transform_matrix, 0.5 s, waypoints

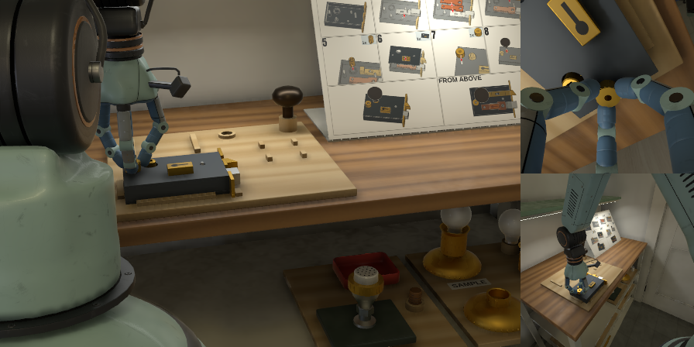R 419 59 59, -1 0 -100, -66 75 1, 16, tips 0 -16 146, 15 8 146, -13 7 146. Base. Camera -511 -247 424, 92 12 -38, 12 -99 -3
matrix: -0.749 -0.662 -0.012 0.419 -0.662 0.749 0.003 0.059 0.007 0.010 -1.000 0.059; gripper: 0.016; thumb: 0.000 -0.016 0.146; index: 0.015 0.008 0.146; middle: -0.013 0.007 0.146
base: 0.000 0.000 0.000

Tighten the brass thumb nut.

matrix: -0.901 0.435 -0.001 0.419 0.435 0.901 0.012 0.058 0.006 0.010 -1.000 0.060; gripper: 0.001; thumb: 0.000 -0.003 0.139; index: -0.003 -0.001 0.136; middle: 0.003 -0.002 0.136
